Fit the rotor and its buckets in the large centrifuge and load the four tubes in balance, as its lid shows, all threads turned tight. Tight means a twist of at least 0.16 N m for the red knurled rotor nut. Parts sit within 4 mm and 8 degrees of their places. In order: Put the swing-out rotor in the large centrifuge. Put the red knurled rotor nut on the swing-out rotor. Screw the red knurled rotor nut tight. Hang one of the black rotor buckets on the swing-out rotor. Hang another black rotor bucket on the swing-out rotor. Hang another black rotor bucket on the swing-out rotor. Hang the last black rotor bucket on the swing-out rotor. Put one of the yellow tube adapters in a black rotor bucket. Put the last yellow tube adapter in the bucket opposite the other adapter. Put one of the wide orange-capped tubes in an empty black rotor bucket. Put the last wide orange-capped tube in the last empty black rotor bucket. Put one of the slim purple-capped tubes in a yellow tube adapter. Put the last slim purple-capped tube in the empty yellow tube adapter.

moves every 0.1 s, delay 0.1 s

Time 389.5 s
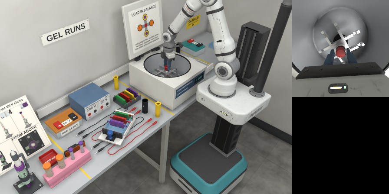C538 R540735625499600500547500412038e586604589

R500500500501445499500
R500500500500445500500
R500500500500444500500
R500500500500444500500
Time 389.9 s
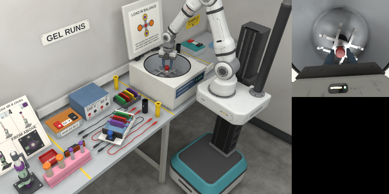C538 R540736625500600500597500474038e585604589

R500500500500444500500
R500500500500444500500
R500500500500459500500
R500500500500481500500
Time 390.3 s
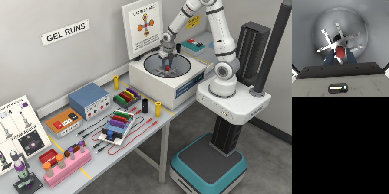C538 R540736625500600500585500552038e585604589

hold
R500499500500500500462
hold
R500500500
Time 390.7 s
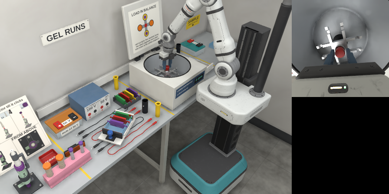C538 R540735625500600500580500559033e585604589

hold
hold
R501500501500514500500
R501500501500536500500
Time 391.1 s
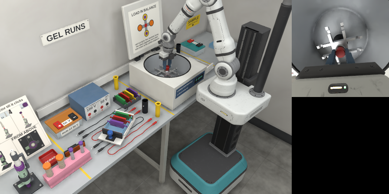C538 R540735625500600500582500558030e585604589

R501500501500550500500
R501500501500555500500
R501500500500556500500
R500500500500556500500
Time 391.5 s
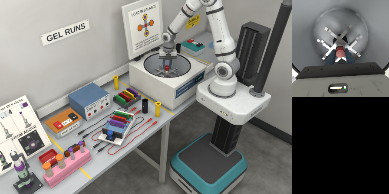C538 R540736625500600500599500490030e585604589

R500500500500555500500
R500500501500555500500
R500500501500555501500
R500500501501555501500
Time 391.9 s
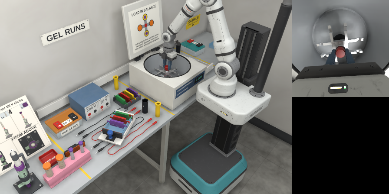C538 R540736625500600500560500420030e585604589

R500500501500555500500
R500500501500555500500
R500500501501554500500
R500500501501554500500
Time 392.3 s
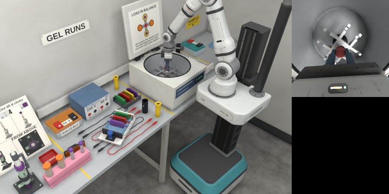C538 R540736625500600500474500404030e585604589

R500500501501555500500
R500500502501555500500
R500500502501555500500
R500500502501555500500
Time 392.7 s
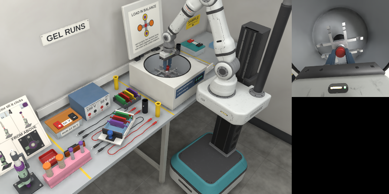C538 R540736624499600500417499444030e586604589

R500500502501555500500
R500500502501554500500
R500500502501554500500
R500500502500555500500
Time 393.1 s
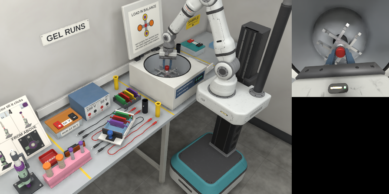C538 R540736624499600500402499521030e586604589

R501500502500555500500
R501500502500555500500
R501500502500547500500
R501500502500534500500
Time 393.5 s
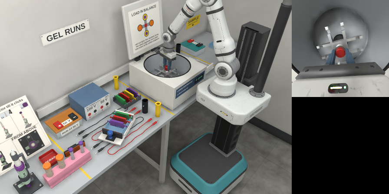C538 R540736625499600501448499585030e586604589

R501500502500526500500
R501500502500524500500
R501500502500523500500
R501500501500523500500
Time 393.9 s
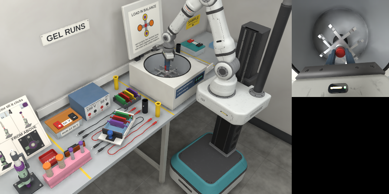C538 R540736625499600501489499599030e585604589

R501500501500518500500
hold
hold
R501500501500501500514
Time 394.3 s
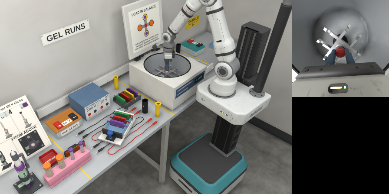C538 R540736625499600501504499600030e585604589

hold
R501499501
hold
R500499500
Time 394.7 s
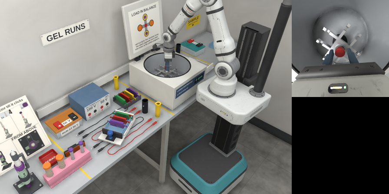C538 R540736625499600501505499600044e586604589

R500498500
R500497500
R500492500
R501486502500500500512
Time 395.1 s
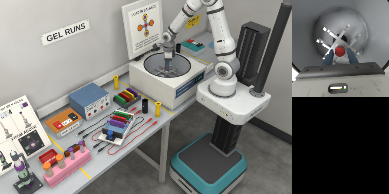C538 R540735625499600501505499600044e586603589

R504479511
R509477523500501502500
R514479536500503505500
R517483546500505508500
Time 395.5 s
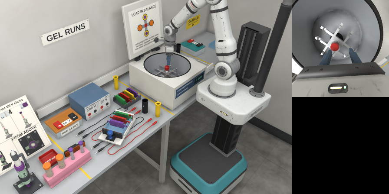C538 R543726632497600501506500600056e591601587

R519487550501506510500
R519489551501507511500
R518491552502507512500
R517494553502507511500
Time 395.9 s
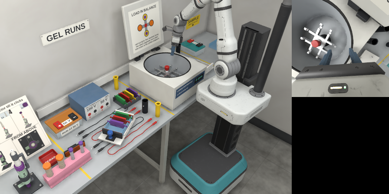C538 R551720653482598502515501599056e599601592

R514498554502507511500
R509501555503507511500
R503506556503507511500
R497511555503507511500
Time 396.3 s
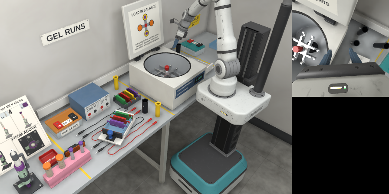C538 R557719677466594508525501597056e602604603

R491516554504507511500
R486521551505507511500
R482526547505507510500
R480530543504506510500
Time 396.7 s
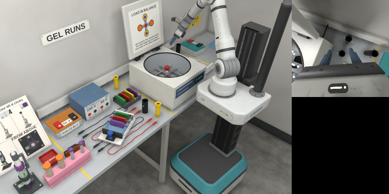C538 R553727700452586517535501594056e601614620

R481531534503505508500
R483530524503503505500
R487524513502502503500
R491517506
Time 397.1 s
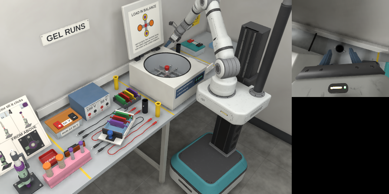C538 R546740713445580524540500592056e597627634

R496509501
hold
R499500499
hold
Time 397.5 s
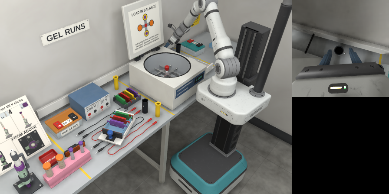C538 R544743714445580524541501591056e596631637

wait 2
R497503499
R494507499501499500500
R492513499
R492515500
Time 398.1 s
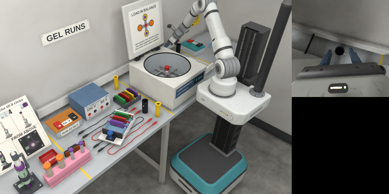C538 R543745714445580524540500592056e595632638

R494514501
R496511501500499499479
R498507500
R499503500500500500500
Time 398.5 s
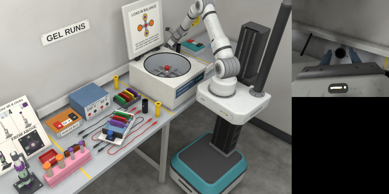C538 R540750714445580524539500592056e592635640

R499500500
hold
hold
R500500500
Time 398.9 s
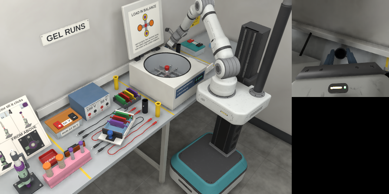C538 R540751714445580524539500592037e592636640

R500500500500500500496
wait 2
R500493500
R500485500
R501470497
R503459493500501500500
R507452488500503500500
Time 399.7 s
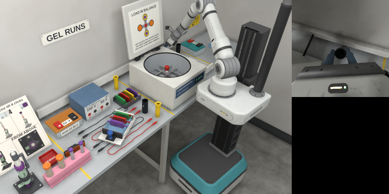C538 R540745714445580524539500592037e593632637

R510451483500503500500
R513452477500504500500
R517456473500505500500
R521461469500505500500
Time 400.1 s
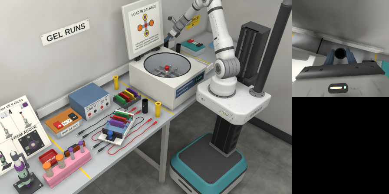C538 R544724707446580527544499590037e598617624

R524466466499505500500
R525470463499505500500
R525473460500505500500
R522476456500504500500
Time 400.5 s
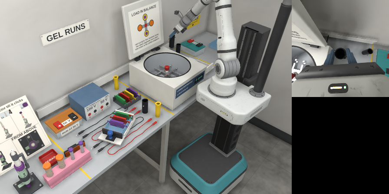C538 R554709692448580531551500586037e605604605

R515478454
R500481453499499500500
R483485454500496500500
R469494457500493500500
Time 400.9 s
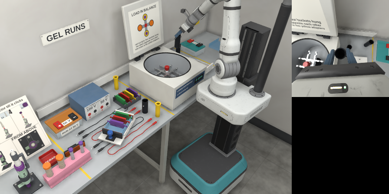C538 R559699673449580532554500584037e612597583

R462502460499491500500
R461510463499490500500
R462515463500490501500
R463520463500491501500
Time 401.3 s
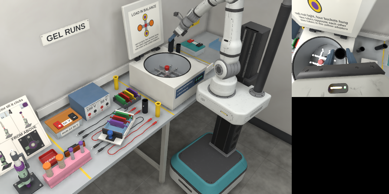C538 R545700655446580526543500590037e611596575

R466524465500491500500
R472527471499492500500
R478526477499493500500
R487522486
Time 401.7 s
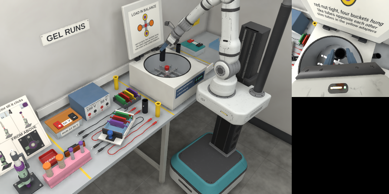C538 R530709641443580519532500595037e605597579

R494516493500498500500
R498509497
hold
hold
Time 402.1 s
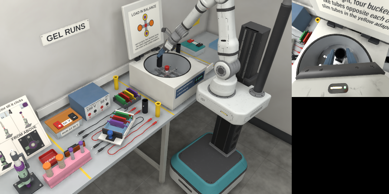C538 R526717637442580517528500596037e600598583

hold
R499502501
R498505500500499500500
R498509500
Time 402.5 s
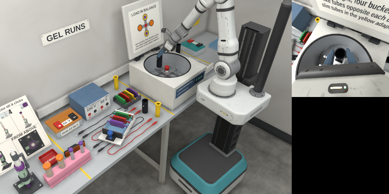C538 R526717637442580516528500596037e600599583

R500512500500499500500
R501518500
R501524500
R500529500500501500500
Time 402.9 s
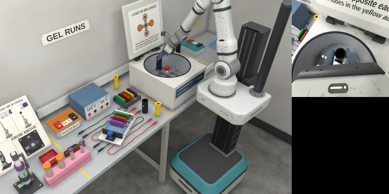C538 R526724637442580516526500596037e596600588

R501530500
R501526500500501500500
R501520500
R501513499500501500500
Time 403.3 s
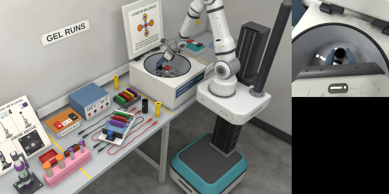C538 R526737637442580517528500596037e587606598

R500508499
R500504500
hold
hold
R500501500500500500513
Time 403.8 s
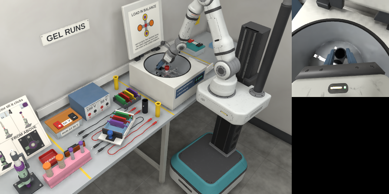C538 R526739637442580517529500596037e585607599

R500500500
R500499500
hold
R500498500
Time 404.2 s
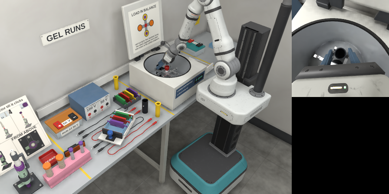C538 R526739637442580517529500596050e585607599

R500497500
R500493500
R501486501500500500506
R505475507500501500500
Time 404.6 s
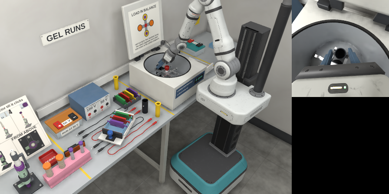C538 R526737637442580517529500596050e586606598

R510466516500502500500
R517466527500505500500
R522471537500507500500
R525478542500508500500
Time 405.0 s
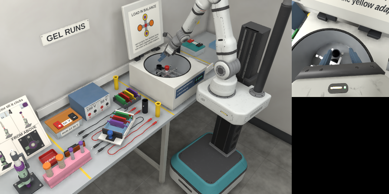C538 R530725643443580519532500595056e596601591

R526483545501509500500
R527489546501509500500
R528494546500509499500
R528499547500509499500
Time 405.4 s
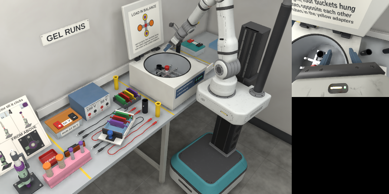C538 R542717662445579526544500590056e602601593

R527503547500509500500
R525513545500509500500
R523523542500509500500
R516534535501509500500
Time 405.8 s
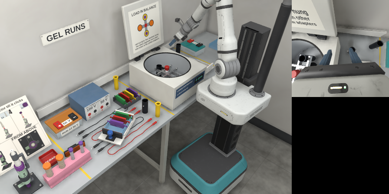C538 R554719682449580533555501584056e604604603

R509541527501509499500
R502541518500507499500
R498536511500504500500
R496526507
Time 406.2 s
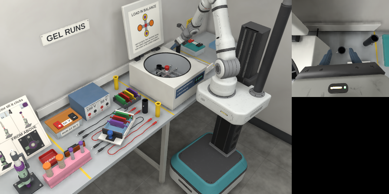C538 R558735695454580538565500576056e601613619

R496516504
R498508501
hold
R500500499500501500500
